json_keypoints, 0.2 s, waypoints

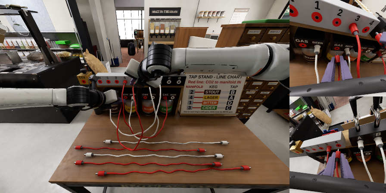R 593 52 307, 71 34 -62, -2 -87 -50, 16. L 598 133 188, 70 -32 -63, -4 -91 42, 17. Base. Head 0 35. Camera 159 0 533, 82 0 -57, 0 -100 0
{"right": {"points": [508.5, 11.1, 381.3, 593.5, 68.0, 316.0, 593.0, 36.3, 297.9]}, "left": {"points": [513.2, 171.6, 263.5, 596.9, 116.2, 195.3, 598.2, 149.3, 179.8]}, "base": [0.0, 0.0, 0.000], "head": [0.000, 0.611]}

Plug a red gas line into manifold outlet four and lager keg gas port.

{"right": {"points": [524.6, 18.4, 367.0, 609.8, 68.6, 298.3, 609.6, 51.2, 288.3]}, "left": {"points": [525.3, 167.0, 257.5, 610.0, 119.2, 186.4, 610.7, 137.3, 178.0]}, "base": [0.1, 0.0, 0.000]}
